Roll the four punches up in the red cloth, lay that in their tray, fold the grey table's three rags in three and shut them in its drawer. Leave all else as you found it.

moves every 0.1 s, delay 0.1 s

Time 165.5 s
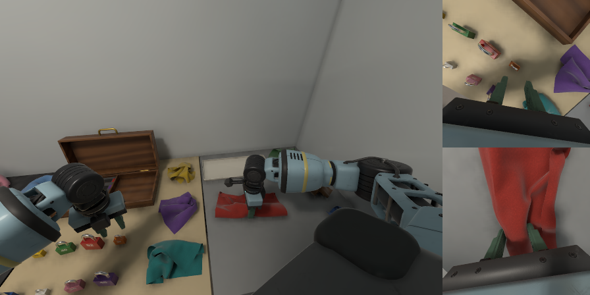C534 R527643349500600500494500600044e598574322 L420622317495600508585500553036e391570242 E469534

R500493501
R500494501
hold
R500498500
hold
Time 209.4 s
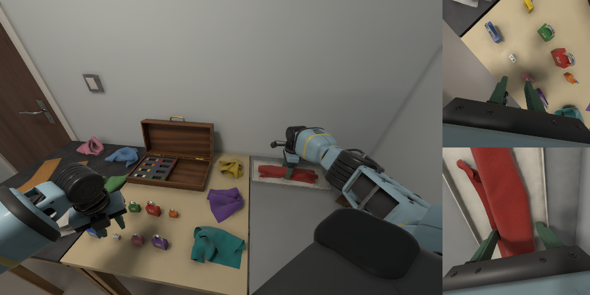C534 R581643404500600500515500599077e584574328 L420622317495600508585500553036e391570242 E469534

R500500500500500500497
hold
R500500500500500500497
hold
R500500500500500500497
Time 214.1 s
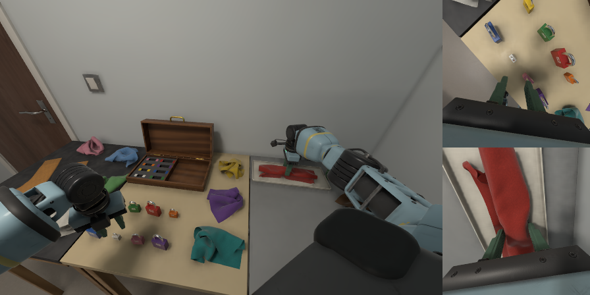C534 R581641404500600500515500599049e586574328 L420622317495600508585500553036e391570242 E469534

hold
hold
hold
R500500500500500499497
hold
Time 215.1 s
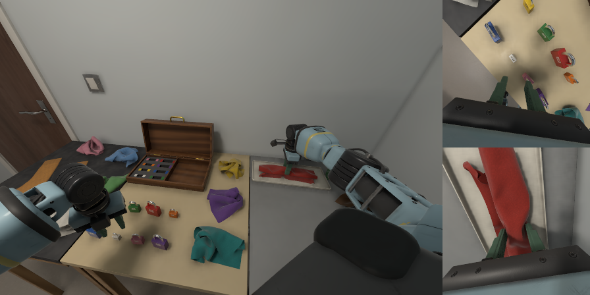C534 R581640404500600500515500599040e586574328 L420622317495600508585500553036e391570242 E469534

hold
R500501500500500500497
hold
R501502500500500500497
hold
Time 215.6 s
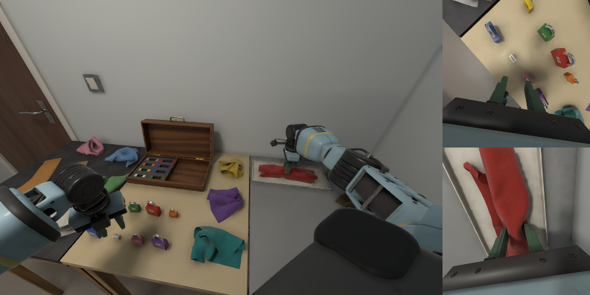C534 R581640404500600501515499599031e586574328 L420622317495600508585500553036e391570242 E469534

R500502500499500500497
hold
R500502500500500500497
hold
R501502499500500500497
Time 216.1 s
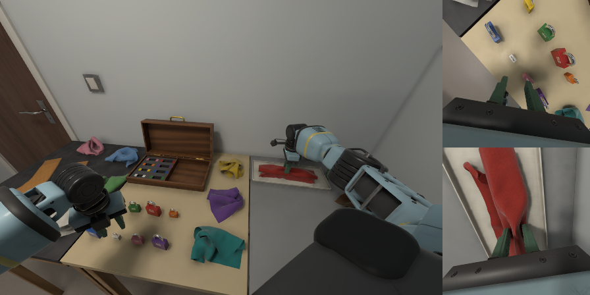C534 R581640404500600501515499599026e586574328 L420622317495600508585500553036e391570242 E469534

hold
R500502500500500500497
hold
R500502500499500500497
hold
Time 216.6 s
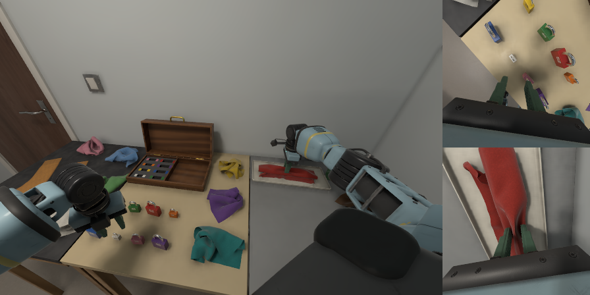C534 R581640404500600501515499599018e587574328 L420622317495600508585500553036e391570242 E469534

R500502499500500500497
hold
R501502500500500500497
R500502500
R500502500499500500497
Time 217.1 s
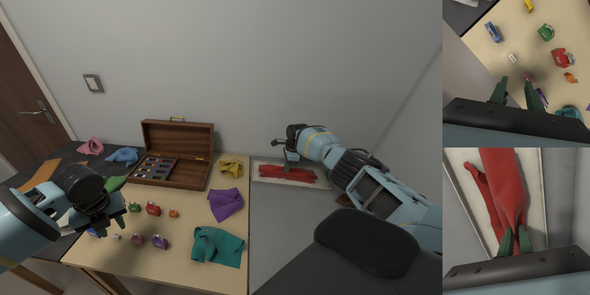C534 R581640404500600501515499599013e587574328 L420622317495600508585500553036e391570242 E469534

hold
R500502500500500500497
hold
R500502499500500500497
hold
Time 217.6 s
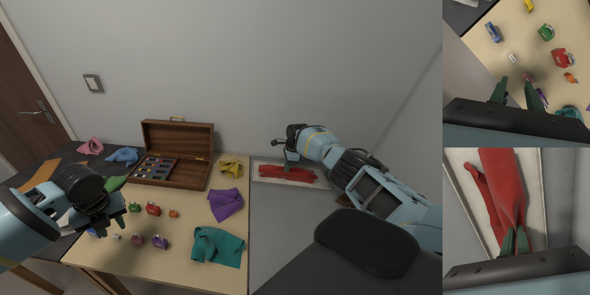C534 R581640405500600501515499599003e586574328 L420622317495600508585500553036e391570242 E469534

R500503500
hold
hold
R500503499499500500508
hold
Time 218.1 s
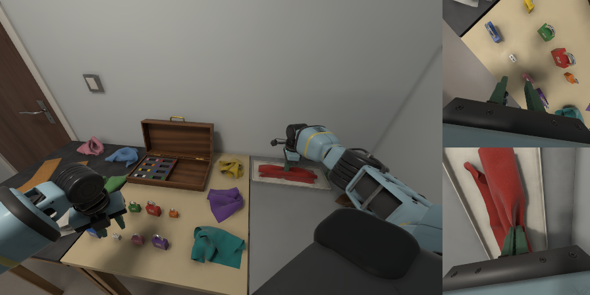C534 R581640405500600501515499599003e586574328 L420622317495600508585500553036e391570242 E469534

R500503499500500499504
R500502499501500499500e507498498
R501501498503500499500
R500500497505500499500
R500498496507500499500
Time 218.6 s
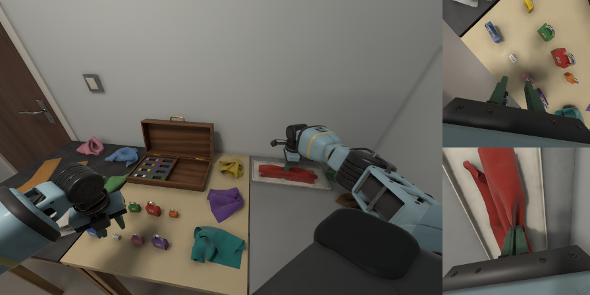C534 R581640404502600504515496599003e590573327 L420622317495600508585500553036e391570242 E469534

R499496494509500499500
R499495494510500499500
R499495494510500499500
R500496495510500499500
R500496495510500499500
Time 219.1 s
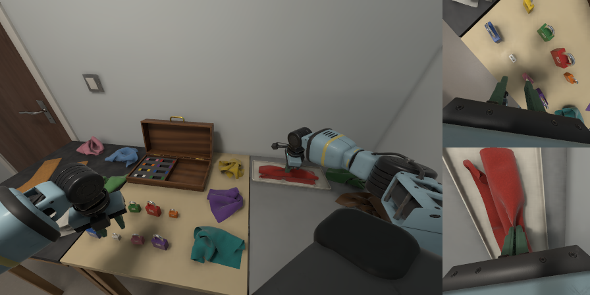C534 R580638401504598521515479597003e604571319 L420622317495600508585500553036e391570242 E469534

R499496494510500498500
R499496494510500498500
R499497494511499499500
R500499494511499499500
R500500494510500498500
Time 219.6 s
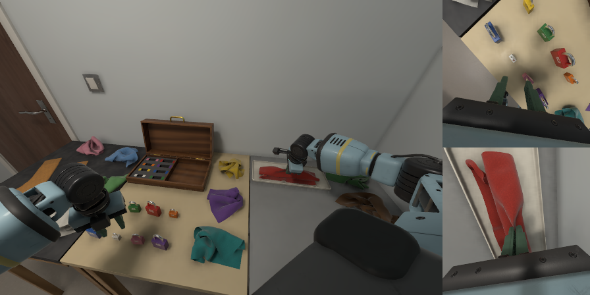C534 R580636398506592540513460591003e614567313 L420622317495600508585500553036e391570242 E469534

R499500494510500498500
R499500495510500499500
R500501495509500499500
R500500495507500499500
R499500497505500499500
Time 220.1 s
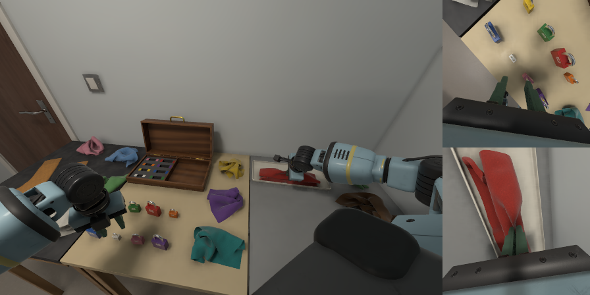C534 R579637395508583555512444582003e619564309 L420622317495600508585500553036e391570242 E469534

hold
hold
R500499499
hold
hold
